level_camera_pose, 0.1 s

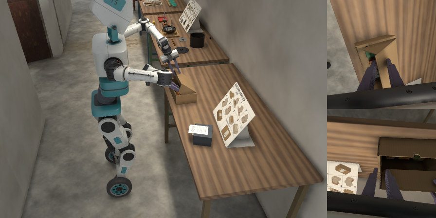R 83 1085 1708, 75 65 13, -12 -7 99, 22. L 91 1066 1889, 39 92 -8, 92 -37 16, 30. Base. Camera 2039, -1 60 80, 100 1 0
R521771677575565513488493599022 L523767722539592492592463516030 B500500500

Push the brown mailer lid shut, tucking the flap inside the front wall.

R517767675562577512487494599022 L522768722541591493591461515028
